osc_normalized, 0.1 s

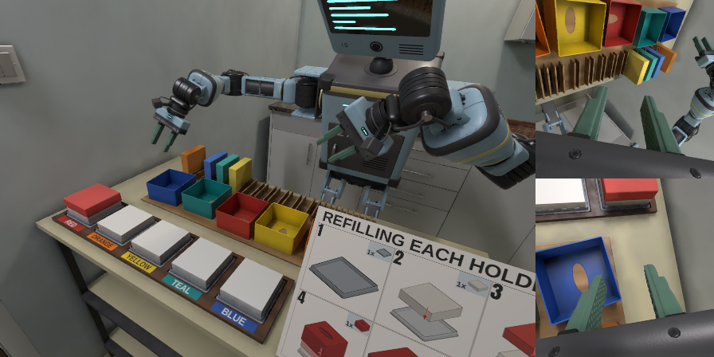R 496 -621 989, 44 -30 -85, 2 -94 34, 43. L 528 -29 1126, -22 -70 -68, 0 -70 72, 38. Base. Camera 1068 85 1339, -79 -38 -49, -46 88 5

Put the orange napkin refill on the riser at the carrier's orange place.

[-0.155, 0.009, -0.005, 0.066, 0.017, -0.008, 0.22, 0.000, 0.000, 0.000, 0.000, 0.000, 0.000, 0.31, 0.000, 0.000, 0.000]
